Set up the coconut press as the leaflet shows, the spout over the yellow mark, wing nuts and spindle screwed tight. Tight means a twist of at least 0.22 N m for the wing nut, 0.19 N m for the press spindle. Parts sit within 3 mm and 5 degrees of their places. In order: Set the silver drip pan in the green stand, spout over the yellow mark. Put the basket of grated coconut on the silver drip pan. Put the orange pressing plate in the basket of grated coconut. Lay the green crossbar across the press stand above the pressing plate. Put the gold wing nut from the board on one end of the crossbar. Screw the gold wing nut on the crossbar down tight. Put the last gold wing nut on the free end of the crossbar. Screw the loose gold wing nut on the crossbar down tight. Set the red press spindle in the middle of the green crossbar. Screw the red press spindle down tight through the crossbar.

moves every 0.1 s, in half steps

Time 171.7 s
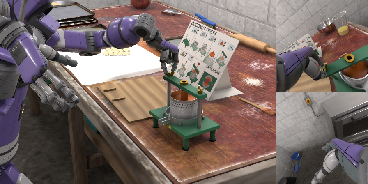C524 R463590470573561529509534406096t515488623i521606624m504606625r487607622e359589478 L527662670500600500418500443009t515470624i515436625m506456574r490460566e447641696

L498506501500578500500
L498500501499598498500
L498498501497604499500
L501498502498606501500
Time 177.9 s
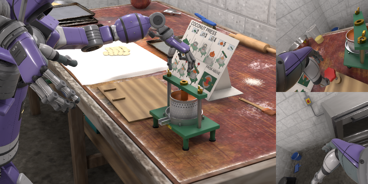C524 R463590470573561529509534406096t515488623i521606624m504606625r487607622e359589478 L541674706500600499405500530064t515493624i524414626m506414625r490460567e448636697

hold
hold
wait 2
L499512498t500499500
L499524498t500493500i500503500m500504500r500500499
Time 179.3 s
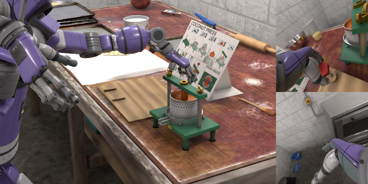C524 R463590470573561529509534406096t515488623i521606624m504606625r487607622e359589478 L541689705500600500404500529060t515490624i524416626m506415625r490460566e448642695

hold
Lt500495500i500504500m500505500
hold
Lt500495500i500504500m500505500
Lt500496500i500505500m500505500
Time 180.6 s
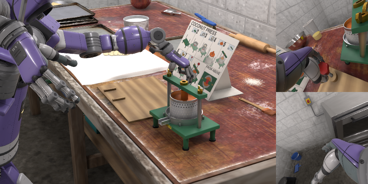C524 R463590470573561529509534406096t515488623i521606624m504606625r487607622e359589478 L541689705500600500404500529042t515482624i524426625m506424625r490460563e448642695

Lr500500497
Lt504460486i498521494m500521493r500500497
Lt503467490i498516496m500516495r500499497
L500498500t503468491r500499497
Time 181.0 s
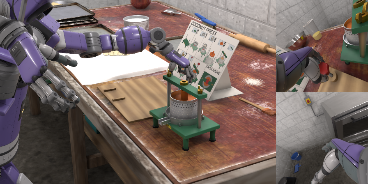C524 R463590470573561529509534406096t515488623i521606624m504606625r487607622e359589478 L541689705500600500404500529043t515483624i524426625m506425625r490459559e448642695

L500492500
L500482500r500499498
L500468500
L500454500
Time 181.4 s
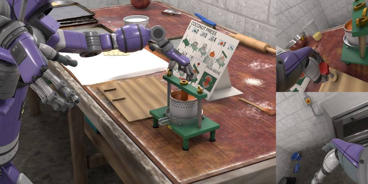C524 R463590470573561529509534406096t515488623i521606624m504606625r487607622e359589478 L541686705500600500404500529043t515483624i523426625m506425625r490458556e448641695

L500442500t502466490i499517496m500517495r500499499e498474511
L501434497t503462488i498519496m500519494
L500426494t503458485i498521495m500521493
L500418487t504456484i497522494m500522492
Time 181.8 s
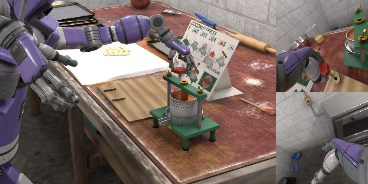C524 R463590470573561529509534406096t515488623i521606624m504606625r487607622e359589478 L541673704500600500404500529042t515483624i524426626m506425625r490457555e448636697

L498414484
L500410477
L499412468500498500500
L499414458
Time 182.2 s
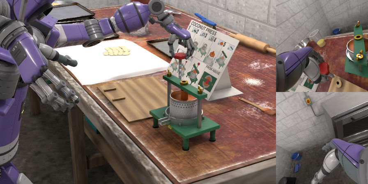C524 R463590470573561529509534406096t515488623i521606624m504606625r487607622e359589478 L541655700500600500404500529042t515483624i524426626m507425625r490457555e449630698

L499418451
L499424441
L499428432
L498440426
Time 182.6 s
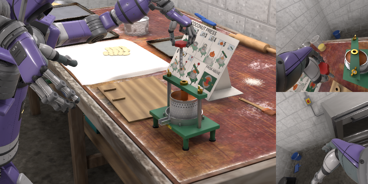C524 R463590470573561529509534406096t515488623i521606624m504606625r487607622e359589478 L540639688500600500404500528042t515483624i524426626m507425625r490457555e453626696

L498446418e522482485
L499456415
L500462413500498500500
L498474413
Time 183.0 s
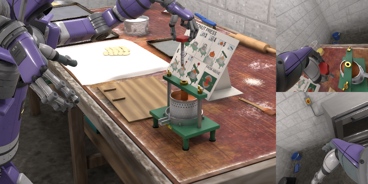C524 R463590470573561529509534406096t515488623i521606624m504606625r487607622e359589478 L540630671500600500404500528042t515483624i524426626m507425625r490457555e458623693

L499482409
L497492416
L498500426
L500506447
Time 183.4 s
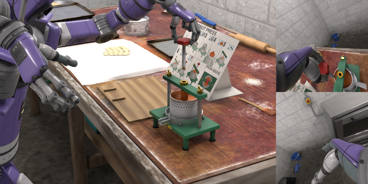C524 R463590470573561529509534406096t515488623i521606624m504606625r487607622e359589478 L540628654500600500404500527042t515483624i524426626m507425625r490457555e463624688

L500508464498500501500
L499506481
hold
hold
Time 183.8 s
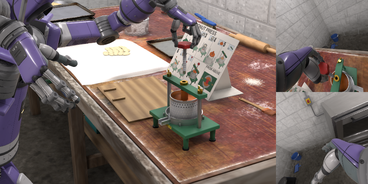C524 R463590470573561529509534406096t515488623i521606624m504606625r487607622e359589478 L540629649500600500404500527042t515483624i524426626m507425625r490457555e465625686

hold
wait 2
L498506501
L500516500
L501526502499500503500
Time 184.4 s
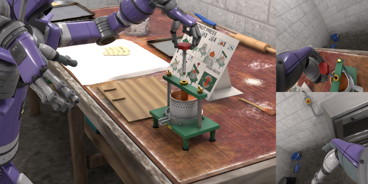C524 R463590470573561529509534406096t515488623i521606624m504606625r487607622e359589478 L539630649500600500404500527042t515483624i524426626m507425625r490457555e464625686

L501532502
L500530500
L499524498498500501500
L499516498
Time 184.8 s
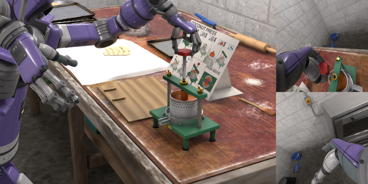C524 R463590470573561529509534406096t515488623i521606624m504606625r487607622e359589478 L540637649499600499404499527042t515483624i524426626m507425625r490457555e463628687

L500510500
hold
hold
hold
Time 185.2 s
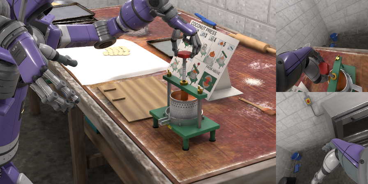C524 R463590470573561529509534406096t515488623i521606624m504606625r487607622e359589478 L540638649498600498404499527042t515483624i524426626m507425625r490457555e462629687

L500504500
L500508500
L500510500
L500508500
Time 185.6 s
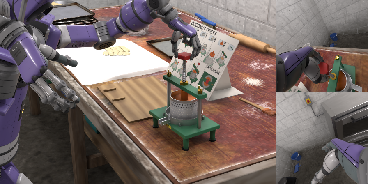C524 R463590470573561529509534406096t515488623i521606624m504606625r487607622e359589478 L540640649498600498404499527042t515483624i524426626m507425625r490457555e462630687

L500506500
L498506501
hold
L501506504
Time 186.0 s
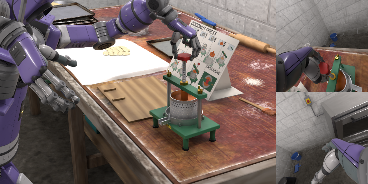C524 R463590470573561529509534406096t515488623i521606624m504606625r487607622e359589478 L539640648499600498404499527042t516483625i524426626m507425625r490457555e461630688

L501506504501508502500
L501506504500516500500e498496505
L501506504500522500500
L502506506500524500500
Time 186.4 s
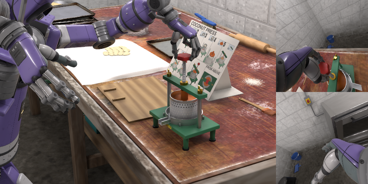C524 R462590470573561529509534406096t515488623i521606624m504606625r487607622e359589478 L539640648499600498408500538042t517483625i524426626m507425625r490457555e461630688

L501502504501518502500
L501496504
L501494504
L501492504
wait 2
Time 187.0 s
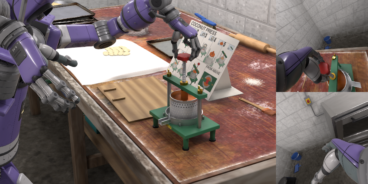C524 R463590470573561529509534406096t515488623i521606624m504606625r487607622e359589478 L539640648498600499410499544042t518483625i524426626m507425625r490457555e462629688

L501498504501500497500t500476495i499511498m499511497
L500500504502506495500t500499500i500500501m500501500
L500502504503536497500t500501500i500499500m500499500
L501502504502566499500i500499500
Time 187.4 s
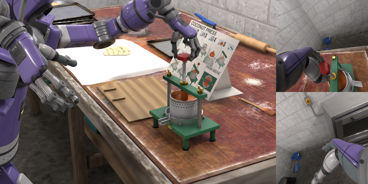C524 R462590470573561529509534406096t515488623i521606624m504606625r487607622e359589478 L539640649500600500415500552046t519485625i524424626m506423625r490457555e462630688

L501502502500584500500t499500500
L500502500500590500500t497493499i499506499m500502500r500503510
L499502498500590500500t498486498i499510498m500505499r500503509
L500502500500590500500t499479496i499514497m500509498r500501504
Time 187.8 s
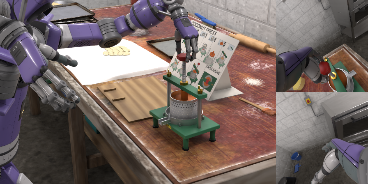C524 R463590470573561529509534406096t515488623i521606624m504606625r487607622e359589478 L540640649500600500460500592045t517484624i524424626m506424625r490460563e469625680

L500502500500586500500t501477495i499514497m500510497r500500497
L501502502502580499500t502479496i498512498m500509498r500500498
L500500500502556499500t501491499i499505499m500504499r500500501
Lt500501500i500499500m500499500r500500503
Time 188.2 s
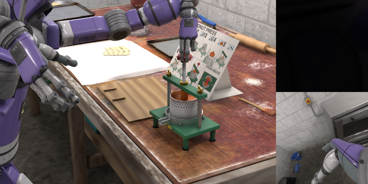C524 R463590470573561529509534406096t515488623i521606624m504606625r487607622e359589478 L540640649500600499513501599044t517484624i524424626m506425625r490460561e478614666

Lt499501500m500498500r500500502
Lt499502500i500498500m500498500
L501500502500476500500t500502500i500498500m500498500
L501502502500444500500t500504500i500496500m500496500
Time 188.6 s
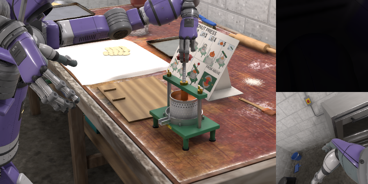C524 R463590470573561529509534406096t515488623i521606624m504606625r487607622e359589478 L540640649500600500509500600050t516486624i524421626m506422625r490460563e478615667

L499502503500422500500t499504500i500495500m500495500r500500501
L498500501500406500500t499502500r500500502e442558579
L498498501499392498500i499499500r500500502
L497500499497384499500
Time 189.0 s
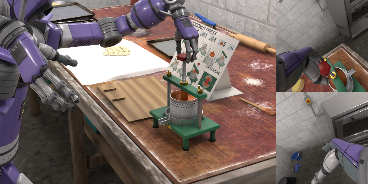C524 R463590470573561529509534406096t515488623i521606624m504606625r487607622e359589478 L540641649500600502447499585057t516489624i524417626m506417625r490460565e467627683

L499500498497384499500r500500501
L501500497497384499500
L502500499497382499500
L499500498497380499500
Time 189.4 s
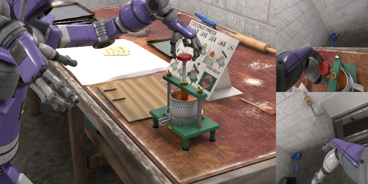C524 R463590470573561529509534406096t515488623i521606624m504606625r487607622e359589478 L539641649500600500402500519057t515489624i523417626m506417625r490460566e461630688

L499498498500380500500t500498500i500502500m500502500
L501498497500382500500t500495500i500505500m500505500e548486446
L501500497500388500500e548466446
L500500500501424502500t500496500i500505500m500505500e533462467
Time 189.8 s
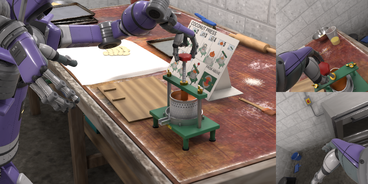C524 R463590470573561529509534406096t515488623i521606624m504606625r487607622e359589478 L540641649501600499419500441050t515486625i523421626m506421625r490460566e469627680

L501498502503472501500t500501500i500505500m500505500e511468494
L501500502501536502500t500496500i500502500m500501500e479476535
L501500502500584500500t500488498i500504499m500504499r500500498
L496502501500610500500t501479496i499508498m500506498r500500497
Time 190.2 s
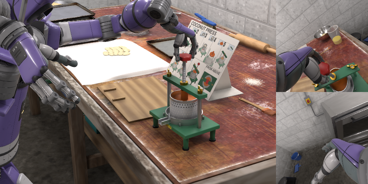C524 R463590470573561529509534406096t515488623i521606624m504606625r487607622e359589478 L540640649500600500412500453046t516485625i523425626m506424625r490460565e467622684

L498502501500618500500t500479496m500507498r500500497e448502555
L501502502498622501500t499479496i499511498m500510498r500500497
L501500504498618501500r500500497
L501500504498618501500r500500497
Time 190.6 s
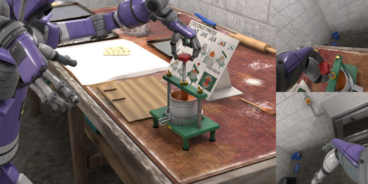C524 R462590470573561529509534406096t515488623i521606624m504606625r487607622e359589478 L539641649499600501405499533044t517483624i524425625m506424625r490460561e459623692

L501502504499620498500r500500497
L501502504497618499500
L503502503498618501500r500499498
L503500503500606500500
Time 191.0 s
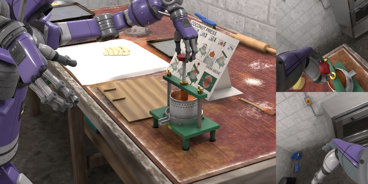C524 R462590470573561529509534406096t515488623i521606624m504606625r487607622e359589478 L539641649500600500461500592044t517483624i524424625m506424625r490459558e467621684

L503502501500592500500
L503502501500580500500t498485497i499509499m500508498r500499499
L503500501500550500500t499495500i500503500m500503500r500500499
Lt500501500i500500499m500499500r500501501
